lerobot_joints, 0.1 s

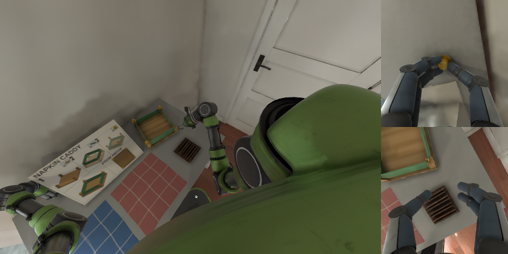R joints 15 -2 126 47 -106 90, 490 -236 983, 38 0 -92, -4 -100 -2, 50, tips 0 -34 146, 12 33 147, -12 33 147. L joints 42 31 56 29 -64 125, 561 593 822, -6 0 -100, 99 -9 -6, 7, tips 0 13 144, 12 -14 146, -12 -9 146. Torso joints 664. Base. Camera 95 -33 1656, 47 -27 -84, -50 -87 0
{"right_j1.pos": 15.4, "right_j2.pos": -1.9, "right_j3.pos": 125.6, "right_j4.pos": 47.3, "right_j5.pos": -105.7, "right_j6.pos": 89.7, "right_grip.pos": 40, "right_thumb_x.pos": 0.0, "right_thumb_y.pos": -34.3, "right_thumb_z.pos": 145.7, "right_index_x.pos": 11.5, "right_index_y.pos": 33.1, "right_index_z.pos": 146.5, "right_middle_x.pos": -11.5, "right_middle_y.pos": 33.1, "right_middle_z.pos": 146.5, "left_j1.pos": 41.8, "left_j2.pos": 31.0, "left_j3.pos": 56.3, "left_j4.pos": 29.3, "left_j5.pos": -63.6, "left_j6.pos": 125.4, "left_grip.pos": 6, "left_thumb_x.pos": 0.0, "left_thumb_y.pos": 12.5, "left_thumb_z.pos": 144.0, "left_index_x.pos": 11.5, "left_index_y.pos": -13.8, "left_index_z.pos": 146.1, "left_middle_x.pos": -11.5, "left_middle_y.pos": -9.3, "left_middle_z.pos": 145.9, "t1.pos": 664.0, "forward.pos": 0.0, "left.pos": 0.0, "turn_left.pos": 0.0}

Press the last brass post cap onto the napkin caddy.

{"right_j1.pos": 15.4, "right_j2.pos": -1.9, "right_j3.pos": 125.6, "right_j4.pos": 47.3, "right_j5.pos": -105.7, "right_j6.pos": 89.6, "right_grip.pos": 40, "right_thumb_x.pos": 0.0, "right_thumb_y.pos": -34.6, "right_thumb_z.pos": 145.7, "right_index_x.pos": 11.5, "right_index_y.pos": 33.1, "right_index_z.pos": 146.1, "right_middle_x.pos": -11.5, "right_middle_y.pos": 33.1, "right_middle_z.pos": 146.1, "left_j1.pos": 41.8, "left_j2.pos": 30.2, "left_j3.pos": 62.8, "left_j4.pos": 28.0, "left_j5.pos": -68.6, "left_j6.pos": 128.5, "left_grip.pos": 0, "left_thumb_x.pos": 0.0, "left_thumb_y.pos": 2.3, "left_thumb_z.pos": 139.4, "left_index_x.pos": 11.5, "left_index_y.pos": -3.8, "left_index_z.pos": 143.2, "left_middle_x.pos": -11.5, "left_middle_y.pos": -1.6, "left_middle_z.pos": 142.9, "t1.pos": 664.1, "forward.pos": 0.0, "left.pos": 0.0, "turn_left.pos": 0.0}
